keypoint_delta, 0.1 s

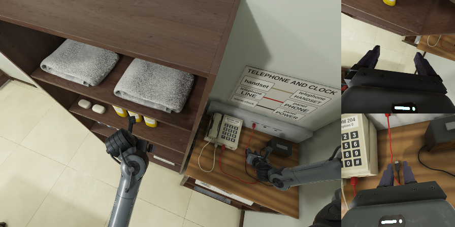R 475 931 256, 22 74 64, 95 0 -32, 28. L -122 667 207, 13 96 24, 97 -8 -22, 94. Base. Camera 1773, 0 88 48, 100 0 0

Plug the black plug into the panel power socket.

R504515497499500500499500499 L500500500 B500500500
